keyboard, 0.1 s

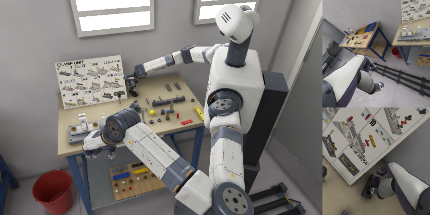R -187 969 1390, 0 100 0, -55 0 83, 22, tips 15 28 125, 24 66 125, 6 66 125, -10 40 65, -21 39 59. L -185 627 512, 0 100 0, 93 0 -38, 25, tips 15 -19 125, 15 -75 125, 7 -43 74, -10 -40 66, -22 -39 60. Base. Camera 1015, 1 63 77, 100 -2 0

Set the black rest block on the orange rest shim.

R> x17 thumb 1 8 -6 index -1 -5 -2 middle 0 -5 -3 little 1 0 0
